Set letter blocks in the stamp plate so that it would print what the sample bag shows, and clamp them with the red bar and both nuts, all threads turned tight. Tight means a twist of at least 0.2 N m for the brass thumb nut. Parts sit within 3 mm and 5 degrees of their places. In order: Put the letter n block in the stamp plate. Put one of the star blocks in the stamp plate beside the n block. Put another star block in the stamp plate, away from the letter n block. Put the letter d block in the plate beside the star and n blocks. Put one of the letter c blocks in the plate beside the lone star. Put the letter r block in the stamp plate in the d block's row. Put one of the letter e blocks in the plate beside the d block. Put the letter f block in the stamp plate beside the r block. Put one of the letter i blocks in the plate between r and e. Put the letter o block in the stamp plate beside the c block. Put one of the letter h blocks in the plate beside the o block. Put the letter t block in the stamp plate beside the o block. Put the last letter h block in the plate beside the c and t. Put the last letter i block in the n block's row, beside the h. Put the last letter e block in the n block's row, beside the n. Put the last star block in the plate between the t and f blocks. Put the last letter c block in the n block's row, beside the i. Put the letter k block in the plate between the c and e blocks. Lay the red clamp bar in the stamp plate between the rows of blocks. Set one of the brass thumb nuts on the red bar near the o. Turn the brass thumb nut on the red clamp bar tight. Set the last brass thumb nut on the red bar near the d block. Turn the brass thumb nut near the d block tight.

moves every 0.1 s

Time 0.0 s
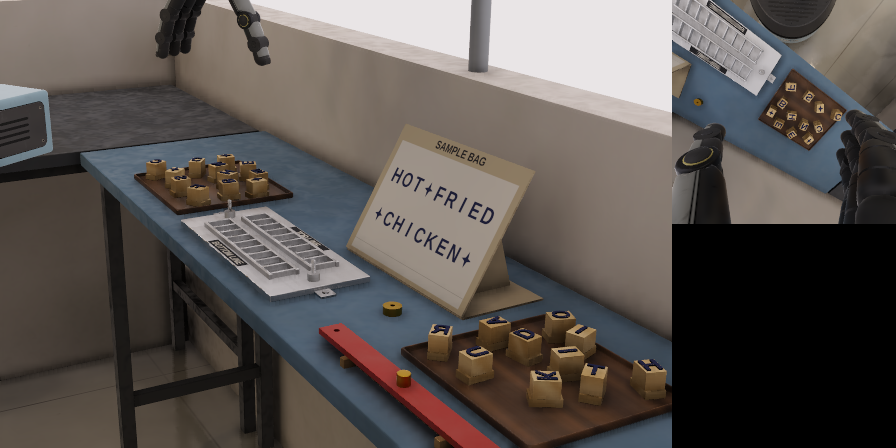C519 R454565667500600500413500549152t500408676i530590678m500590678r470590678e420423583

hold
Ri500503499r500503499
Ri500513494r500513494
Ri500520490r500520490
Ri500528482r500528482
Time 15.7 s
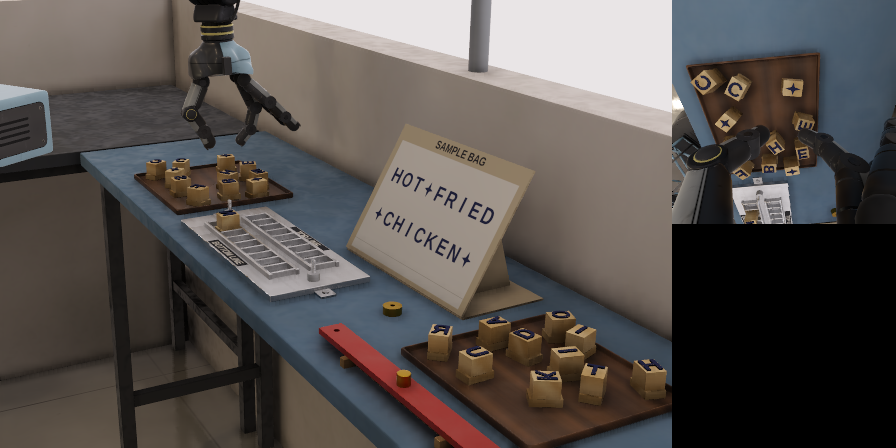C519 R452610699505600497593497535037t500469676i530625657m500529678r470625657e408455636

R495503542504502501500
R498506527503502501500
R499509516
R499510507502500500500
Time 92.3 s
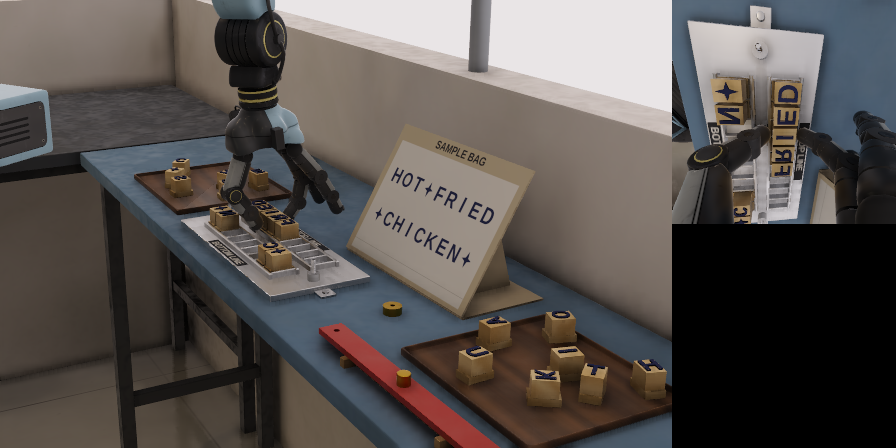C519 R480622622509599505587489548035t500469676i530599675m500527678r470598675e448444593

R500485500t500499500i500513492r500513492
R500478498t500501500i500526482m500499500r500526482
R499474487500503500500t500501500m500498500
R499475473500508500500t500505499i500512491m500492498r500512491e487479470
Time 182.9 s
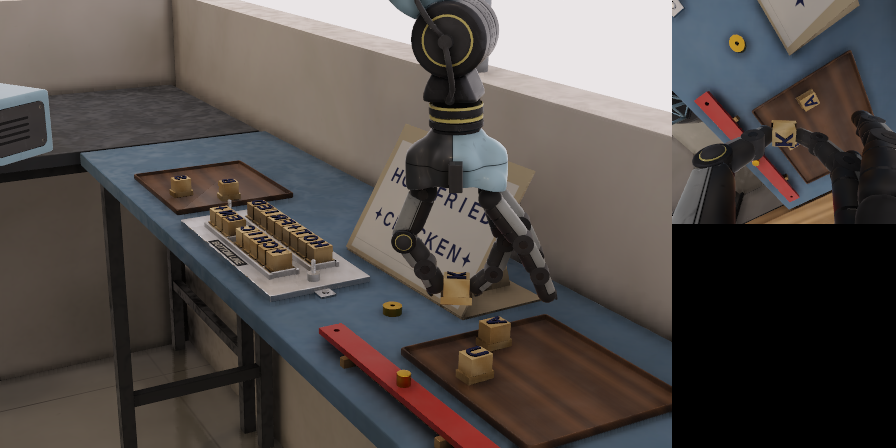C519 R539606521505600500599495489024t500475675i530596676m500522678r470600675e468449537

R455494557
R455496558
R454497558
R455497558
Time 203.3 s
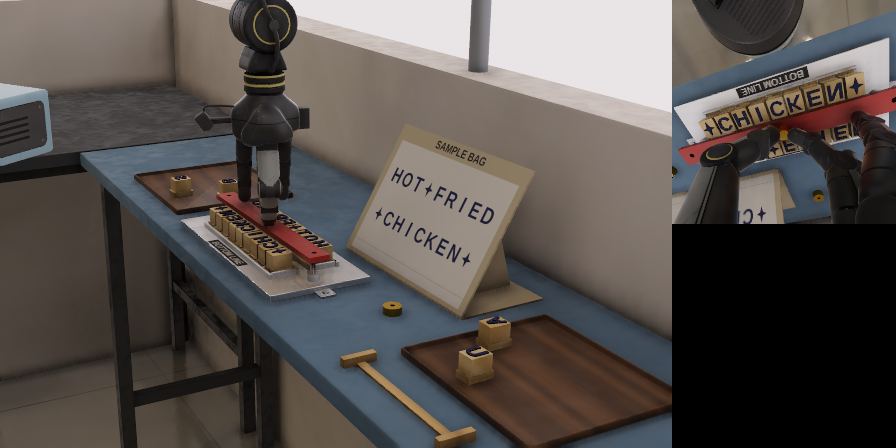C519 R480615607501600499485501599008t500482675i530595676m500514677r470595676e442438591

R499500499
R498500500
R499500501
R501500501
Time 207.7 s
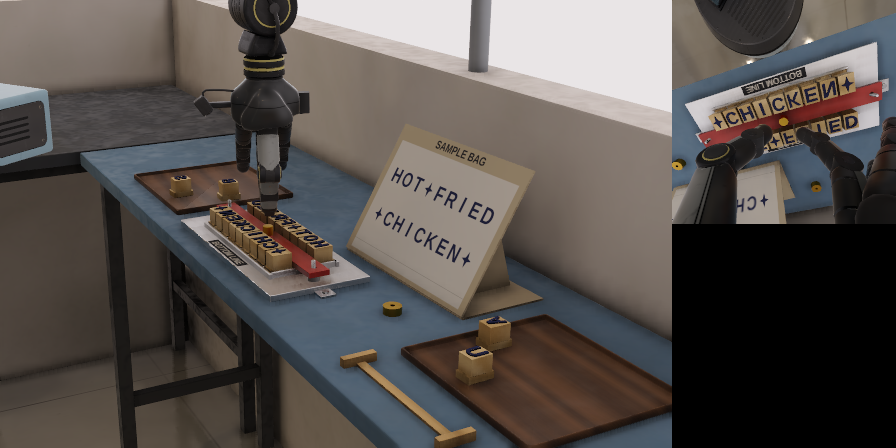C519 R480610607501600499485501599045t500466681i530624658m500534683r470624657e438434589

Rt500441499m500561498
Rt500450494m500548494
Rt500469493
hold
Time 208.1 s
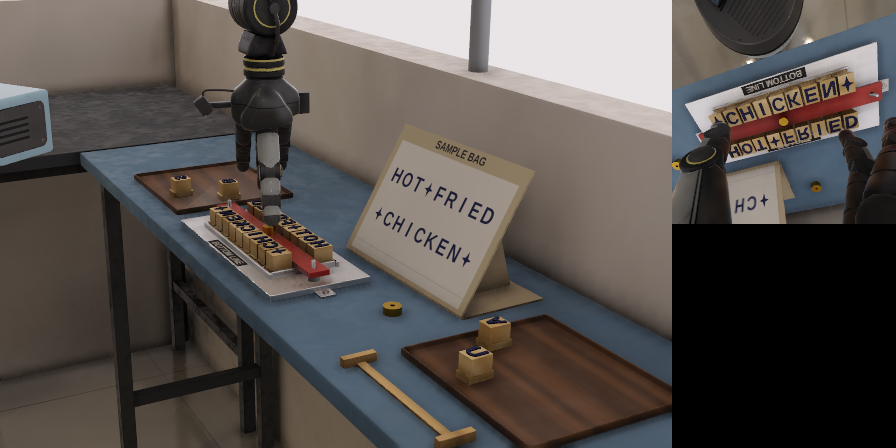C519 R480610607501600499485501599152t500412678i530624657m500589679r470624657e438434589

Rt500493497
R500500500500501500500t500498498m500500499
R500499499500504500500t500503499m500496500
R501497499500508500500t500507499m500492499
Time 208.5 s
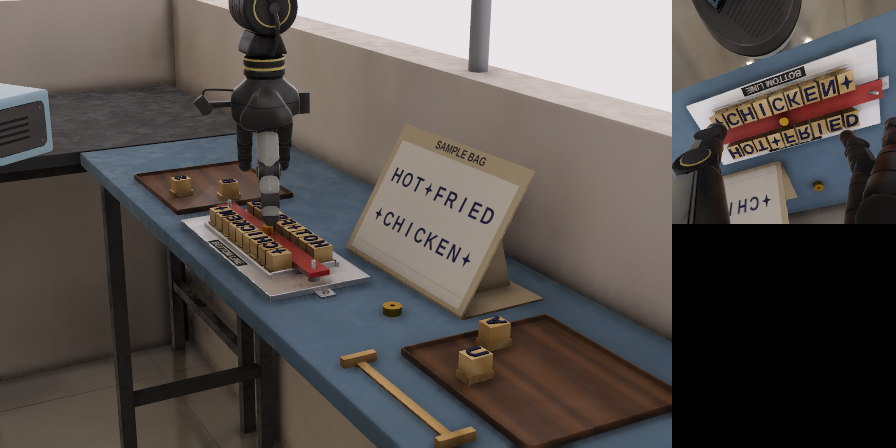C519 R480609607501600499489501599152t500411676i530624657m500587679r470624657e437434589

R503495497500516500500t500509500m500490500
R505494494500524500500t500510499m500490499
R508494489500531500500t500509500m500490500
R510494486500534500500t500508500m500490500
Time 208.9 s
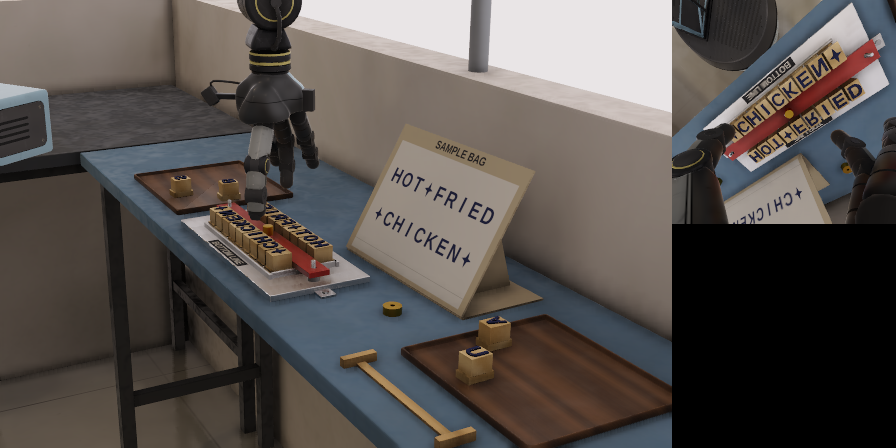C519 R482607603500600499527501596129t500422676i530624657m500574678r470624657e435433590

R512495484500535500500t500506500m500489500
R514496483500536500500t500506500m500489500
R514498482500536500500t500506500m500489500
R515499481500535500500t500507499m500489500e501504507
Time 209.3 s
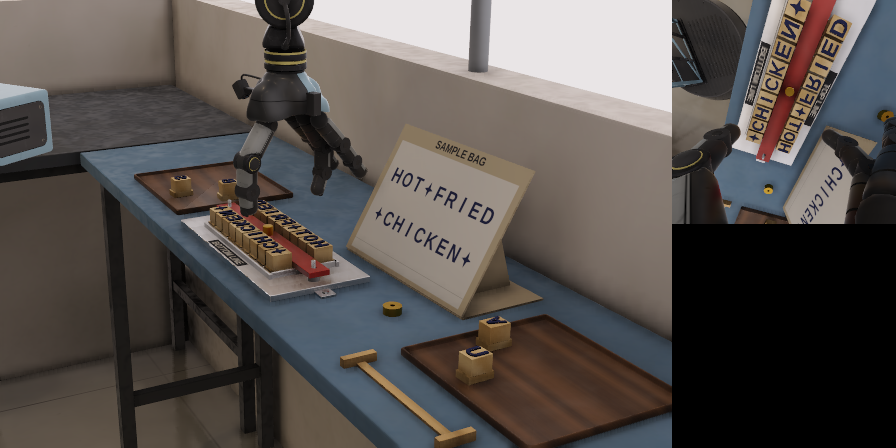C519 R488605596500600500573501568109t500429677i530624657m500561678r470624657e435434591

R515499481500535500500t500508499m500488500e502505509
R515499482500535499500t500508499m500488500
R515500481499535499500t500509500m500488497
R514501481499535500500t500509500m500488492
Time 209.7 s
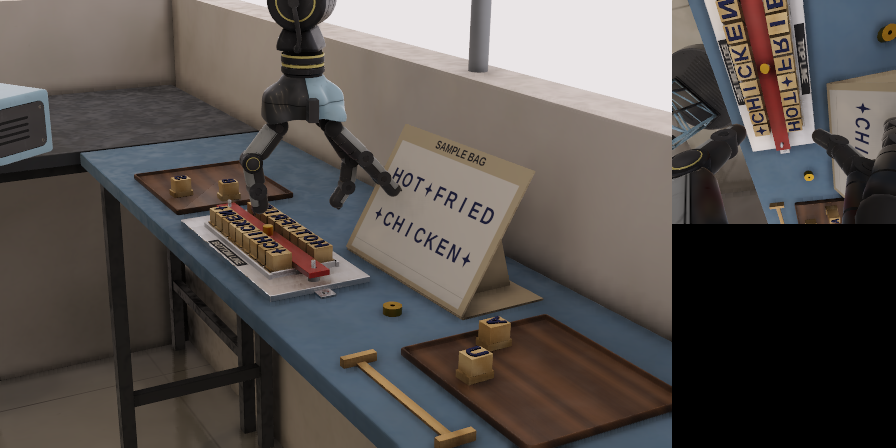C519 R495605588500600499598500521086t500438676i530624657m500547677r470624657e436436594

R514502482500535500500t500510500m500489487
R515502481500535499500t500510500m500490485
R515502480500535499500t500509500m500490489
R514502482500535499500t500510496m500495494
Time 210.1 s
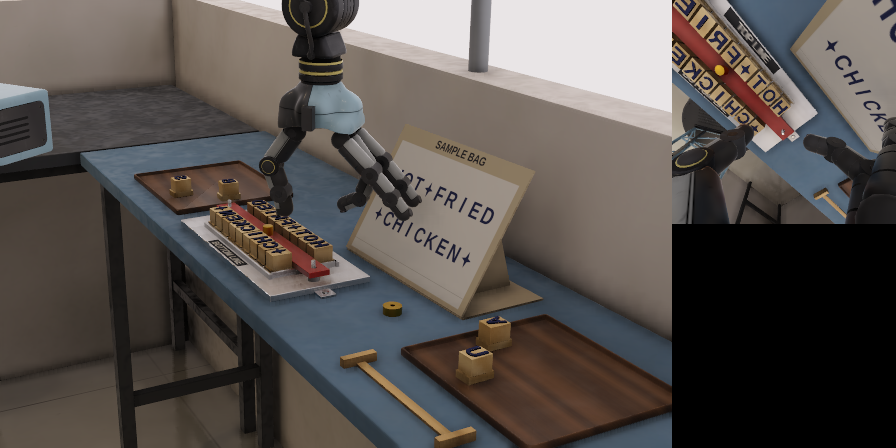C519 R501606580500600500595500468061t500448676i530624657m500533661r470624657e440440597

R514503482499535500500t500510491m500496498
R515504482499535500500t500511486m500496500
R514504482499535499500t500511485e509516515
R514504481499535499500t500511489e510517514
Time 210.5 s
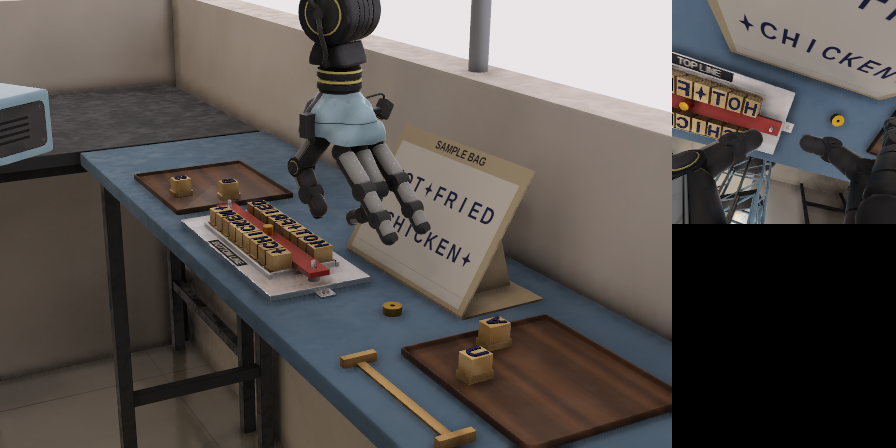C519 R508607572500600499565499424043t500463661i530624657m500529660r470624657e444446603

R514504482500535499500t500507497m500498499e511518512
R515505482500535499500t500502503i500496503m500490496r500497503e512519511
R515505482499535500500t500495503i500501500m500500499r500501499
R514506482499535500500t500498499m500502501
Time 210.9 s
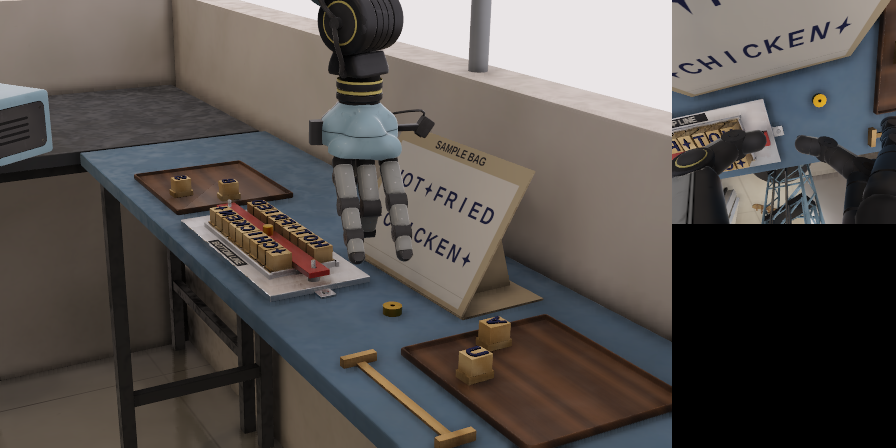C519 R514610564499600499517499401036t500465661i530623658m500524658r470623658e449454608

R514507482499535499500t500501497r500501499
R514507481499535499500
R513508482500535500500r500502498
R514509483500535500500t500503500
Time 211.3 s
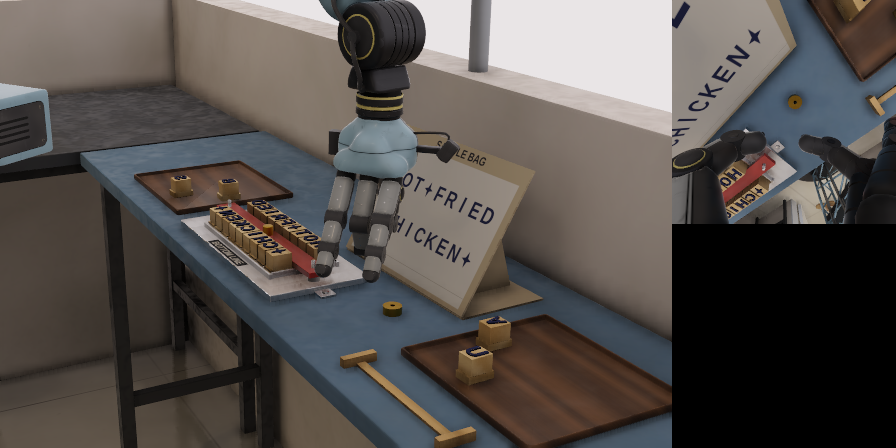C519 R520613556499600499464499407038t500467658i530625657m500528660r470622659e456464611

R512509484499534500500r500503497e514525508
R511510487499530499500e512524508
R508510490499523499500
R506509492500514500500
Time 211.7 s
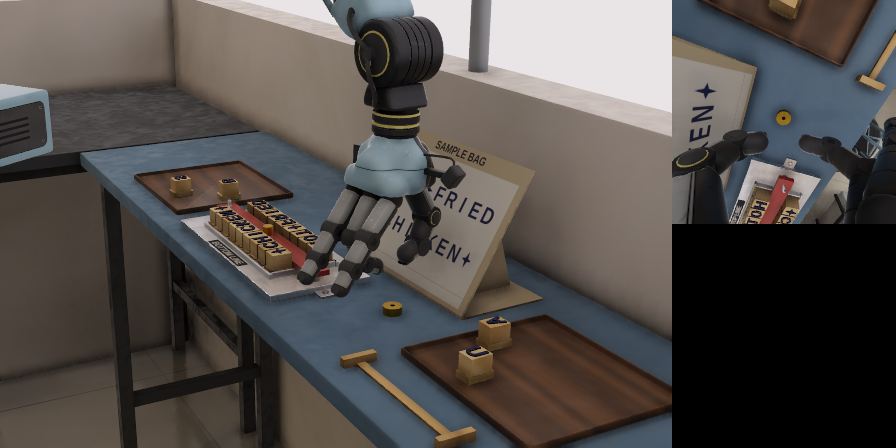C519 R524617551498600498430498429036t500469658i530625657m500528660r470622659e461474614

R503515495500507500500
R500524498
R500523500
R500515500
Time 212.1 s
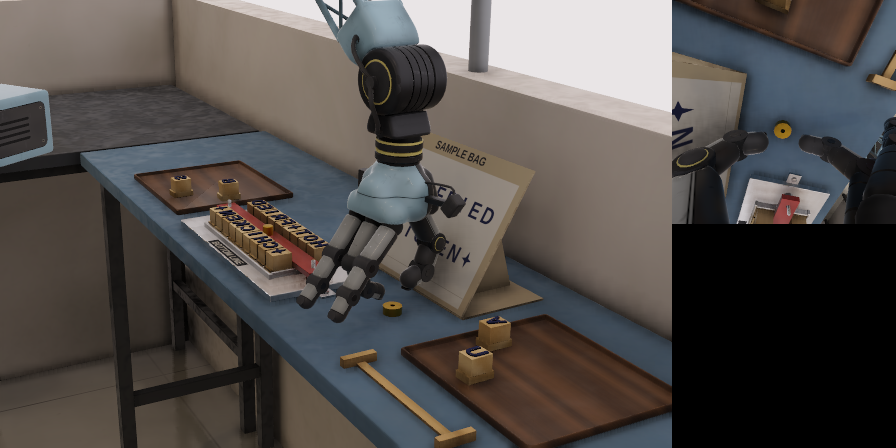C519 R525626550498600498427498431036t500469658i530625657m500528660r470622659e466479613

R500507500
R500502500
R500500500
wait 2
R500500500
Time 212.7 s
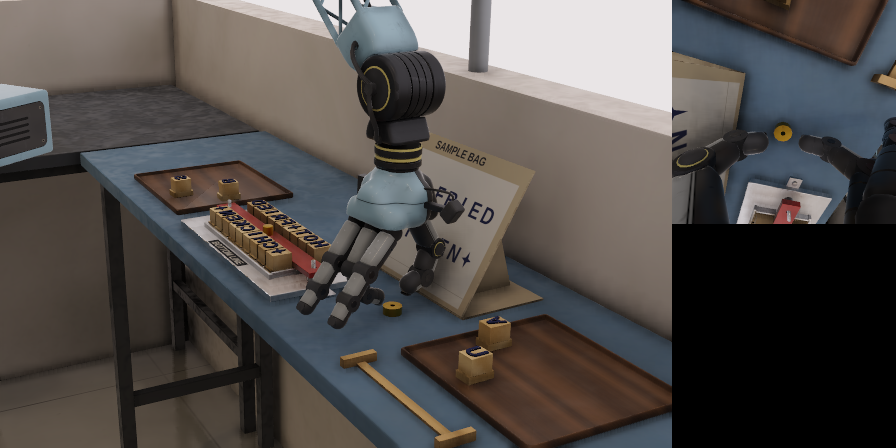C519 R525627550498600499427498431036t500469658i530625657m500528660r470622659e467480613

R500501500500495500500
R500503500500490500500
R500504500500487500500e502499498
R499504501500487500500e502500498
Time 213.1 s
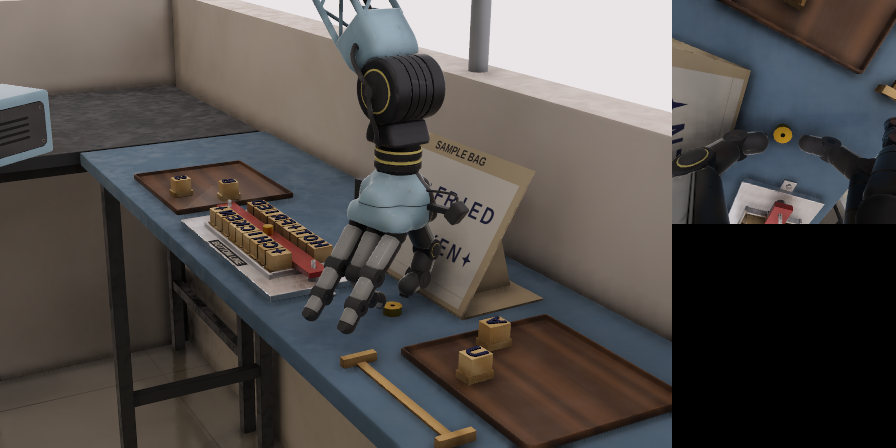C519 R525628550499600498437498423036t500469658i530625657m500528660r470622659e467480612

R499504501500491500500e502500497
R500505500e502502498
R500505500e502504500
R500506500e502504500
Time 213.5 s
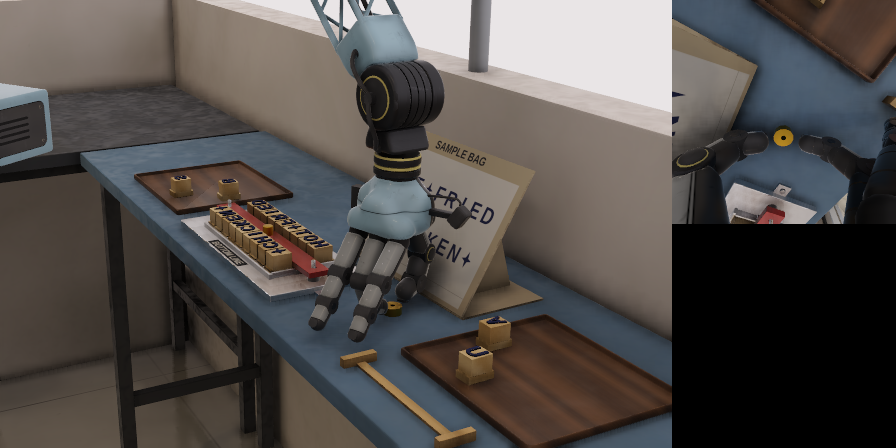C519 R525630550499600498443498418036t500469658i530625657m500528660r470622659e468481611

R500506500e503504499
R500506500e503504499
R499505500e502503500
R500500500
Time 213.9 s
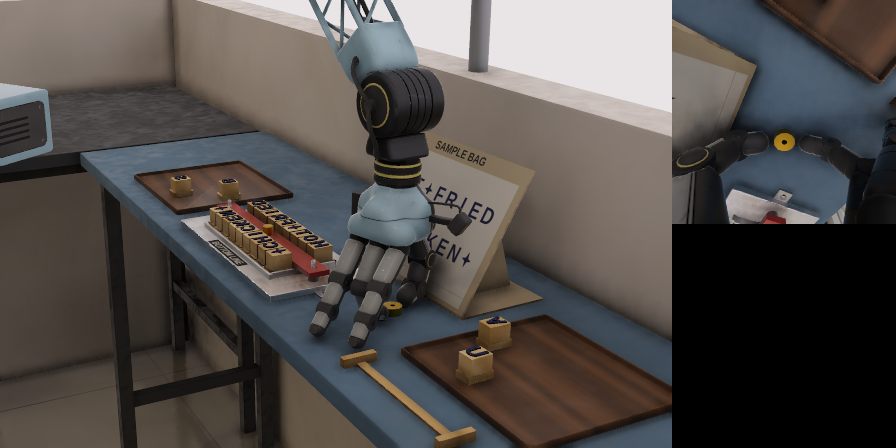C519 R525632551499600498443498418036t500469657i530625657m500528660r470622659e469482611

hold
hold
R499500500
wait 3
R499500500
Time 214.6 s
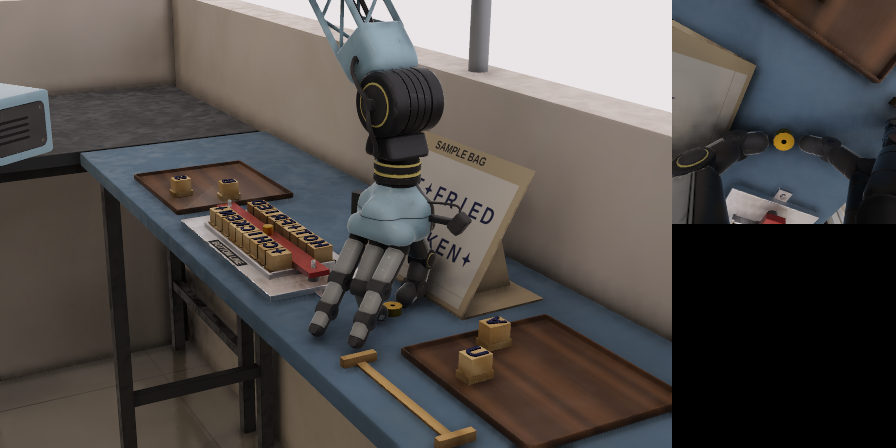C519 R525632550499600498443498418036t500469658i530625657m500528660r470622659e469482611

hold
R499500500
Rt500501500m500498500r500503498
Rt500505500m500495500
hold
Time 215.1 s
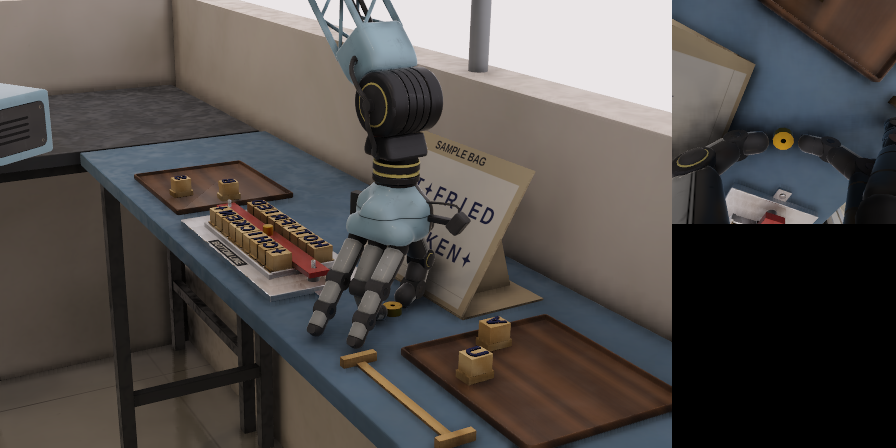C519 R525632550499600498443498418033t500470658i530625657m500527660r470623658e469482611

Rm500495500
Rt500503500m500495500
Rt500503500m500495500
Rt500503500m500495500
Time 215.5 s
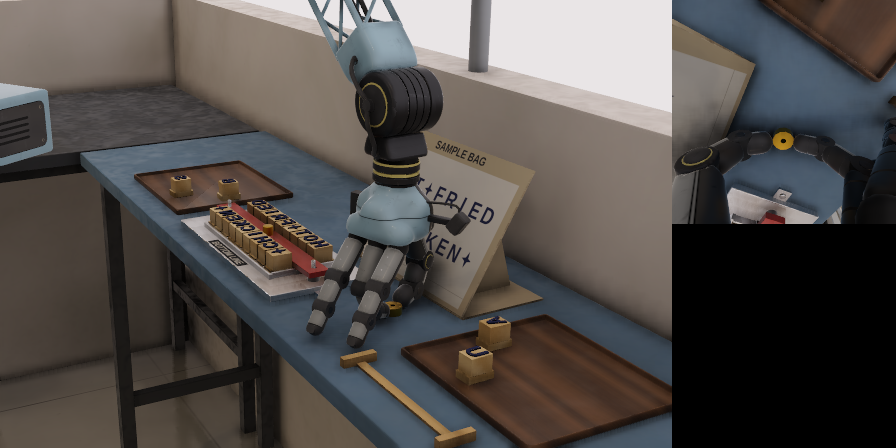C519 R525632550499600498443498418024t500474658i530625657m500521660r470625657e469482611

Rt500500499m500499500
Rt500500499i500498502m500497498r500499501
R500501500t500501498i500493506m500495497r500493506
Rt500502499
R500499500t500503499i500492506r500492506
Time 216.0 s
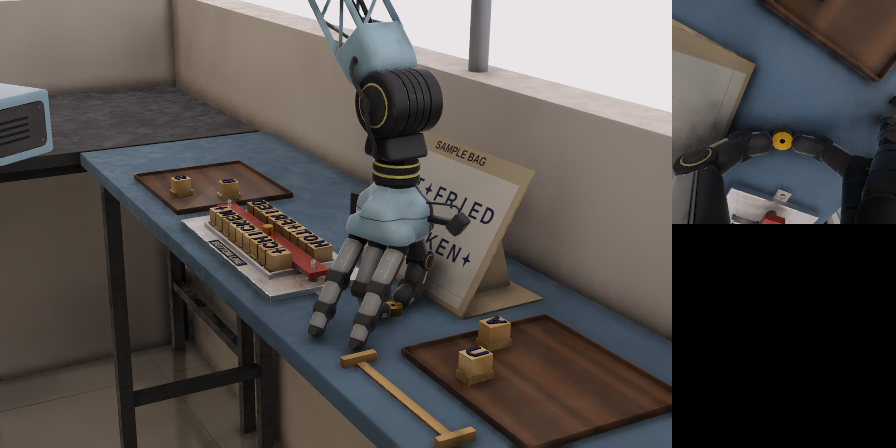C519 R525632550499600498443498418022t500474657i530621660m500519659r470622660e469482611

R500496500i500492506m500496499r500492506
R500493500i500492506r500492506
R500490500t500503499i500492505r500492505
R500485500i500492505m500495498r500492505
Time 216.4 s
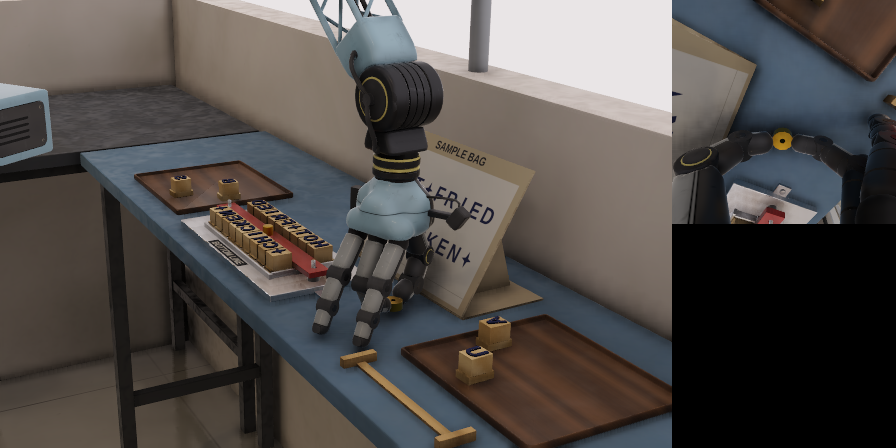C519 R525630550499600498443498418021t500474658i530611668m500519660r470611668e468480611

R499480500t500504499i500492505r500492505
R494473505i500492505r500493504
R485470513500501500500r500494503
R472474524500503500500
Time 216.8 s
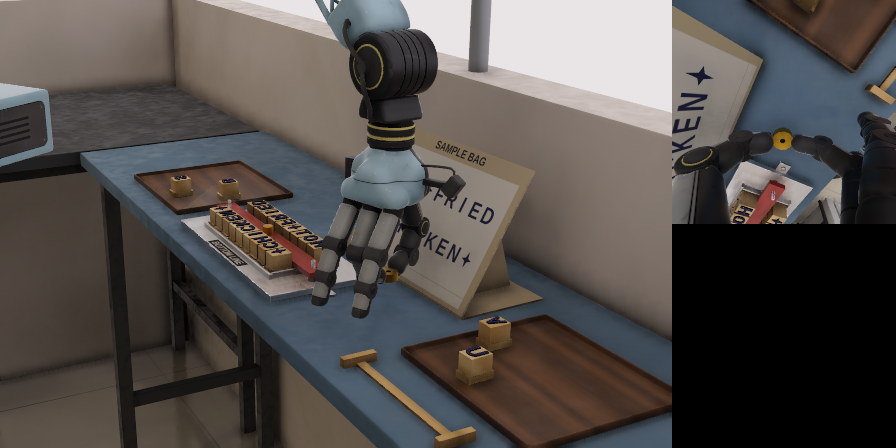C519 R523621552499600498443498418020t500475658i530603673m500519660r470603672e461471613

R460483534500504500500e461477523
R455494539500505501500e460483526
R456501538500505501500e463488523
R467506528500504501500
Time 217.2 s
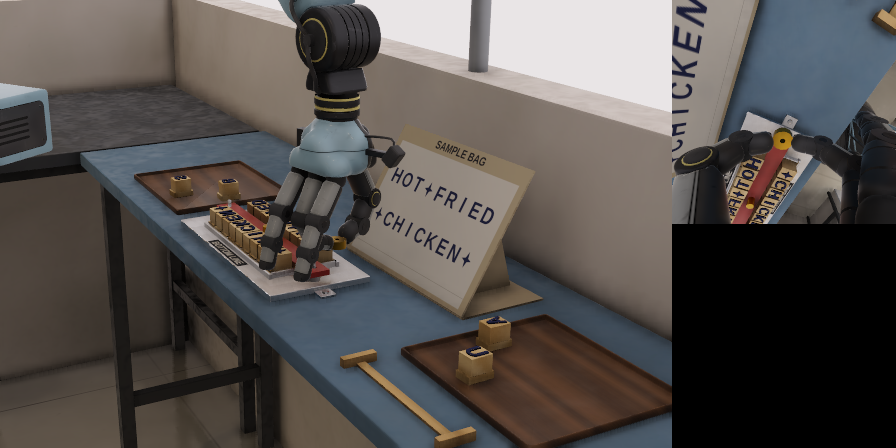C519 R504615568499600499437498423020t500475658i530601674m500519660r470600673e444463622

R480508517
R491509508
R497508502
R500505500
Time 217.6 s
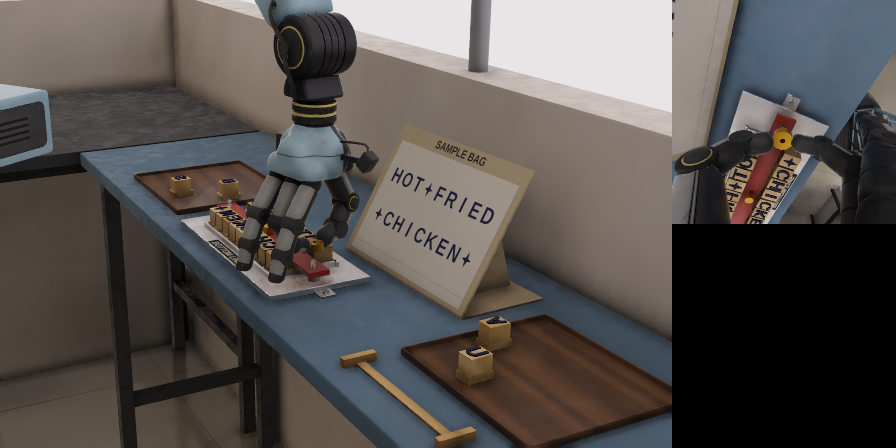C519 R498619573499600499435498424020t500475658i530601674m500519660r470600673e442463625

hold
hold
R500500500
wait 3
R500501500
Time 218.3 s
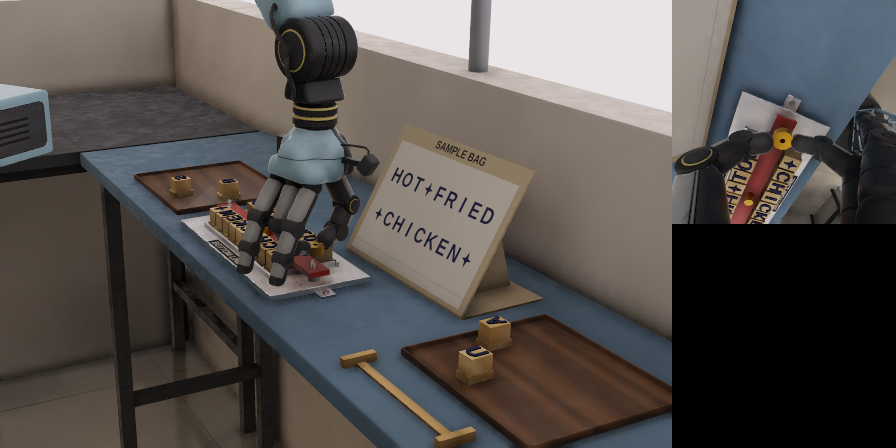C519 R498619573498600499436498424020t500475658i530601674m500519660r470600673e442464624

R499503500
R499505500
R499506501
R499506501
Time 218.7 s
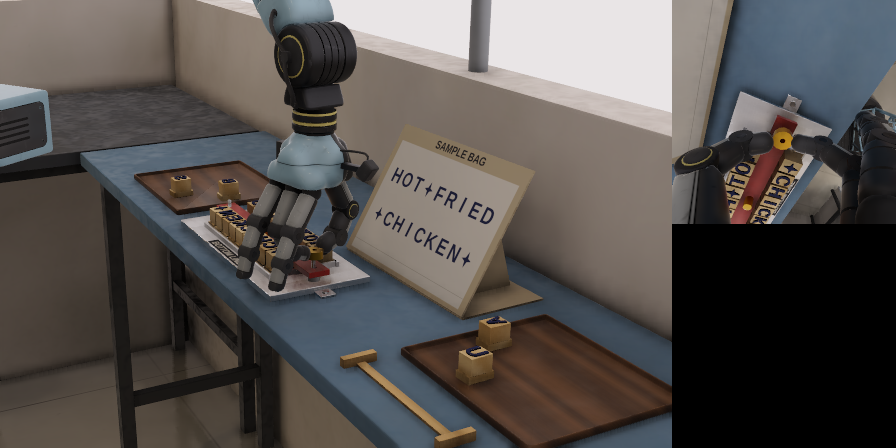C519 R498622573498600499436498424020t500475658i530601674m500519660r470600673e443465625

R499506500
R500505499
R500505500
R500505500
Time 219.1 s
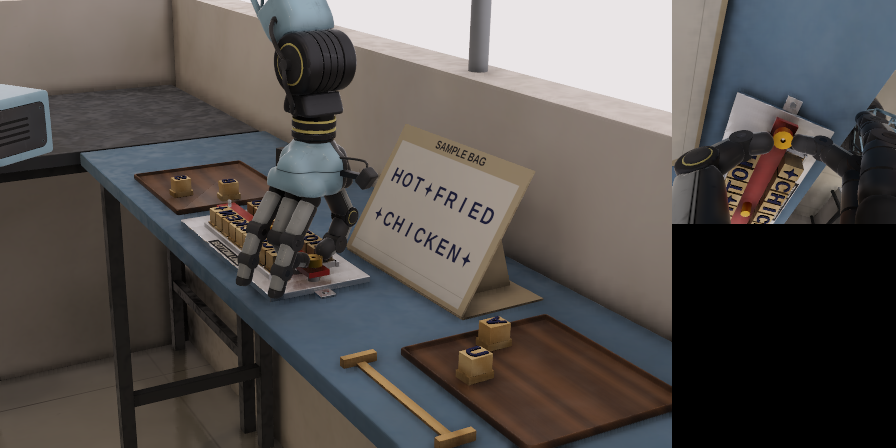C519 R498624573498600499436498424020t500476657i530601674m500519660r470600673e445466625

R500505500
R500499500
hold
hold
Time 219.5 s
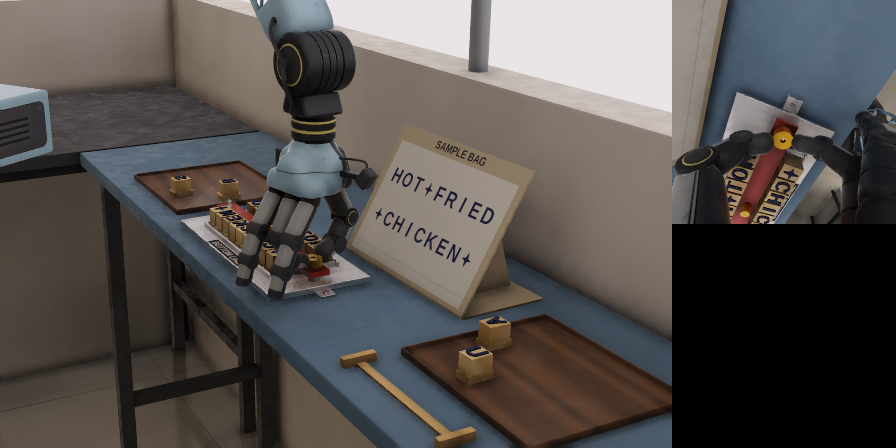C519 R498624573498600499435498424020t500476657i530601674m500519660r470600673e445466624

hold
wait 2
R500500500500508500500
R500500500500516500500
R500500501500519500500
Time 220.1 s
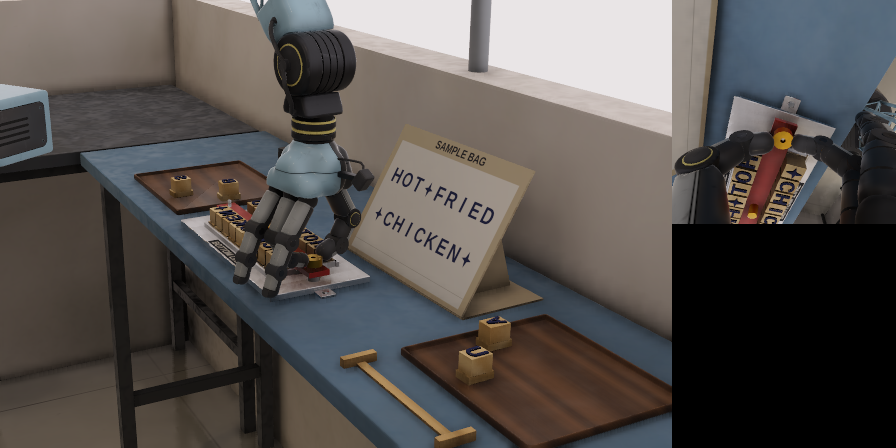C519 R498624573498600499427498432020t500476657i530601674m500519660r470600673e445467625

R501500500500519500500
R501500500500518500500
R500500500500517500500t500501499m500496498
R500500501500511500500t500501500m500498500
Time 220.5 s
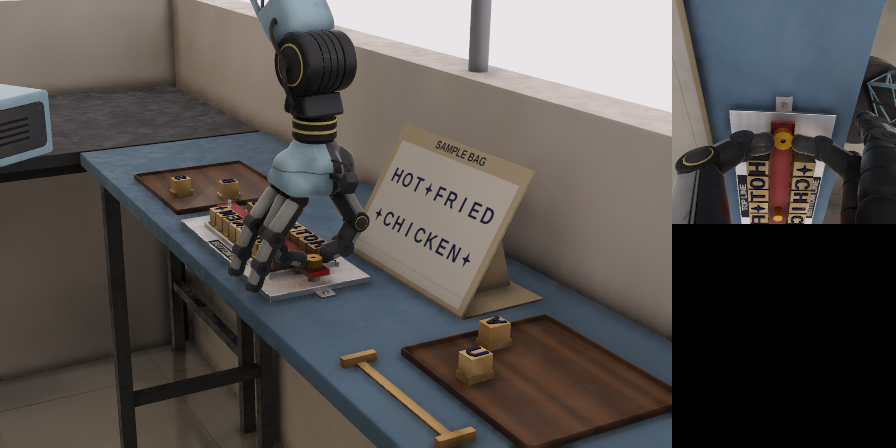C519 R498624573498600500411498454019t500476657i530601674m500519660r470600673e444469627

Rt500499500m500501500
Rt500499500
R500501500t500498500m500501500
Rt500498500m500501500
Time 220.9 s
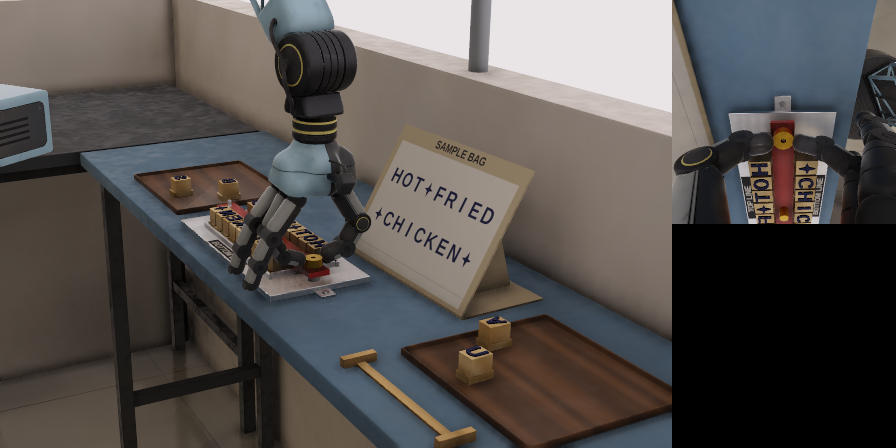C519 R498624573498600500410498457022t500475657i530601674m500521660r470600673e444469627

Rt500496500m500503500
Rt500497500m500503500
Rt500498500i500502499r500502499
Rt500500501i500512492m500502500r500512493
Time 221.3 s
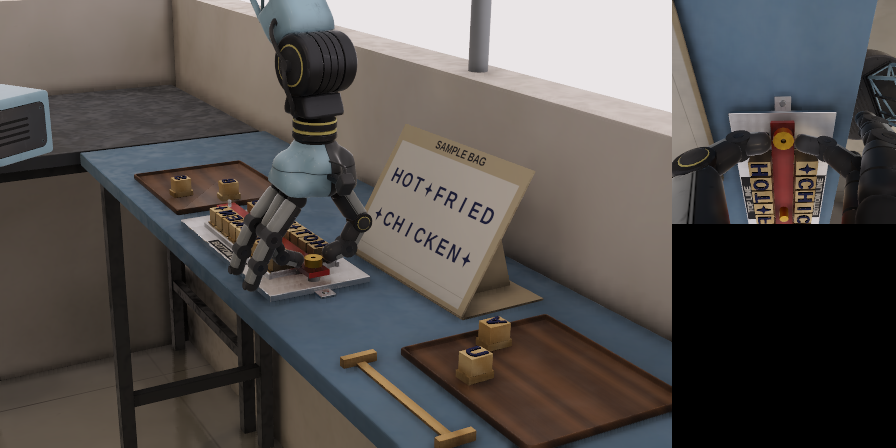C519 R498624573498600500410498457028t500472657i530601674m500524660r470601673e444469627

R499500501i500516490r500515491
R497500506499497500500i500516489r500515490e494501506
R493501510499495500500i500513490r500512491e490500508
R486501504500496500500i500509493r500510493e493496503
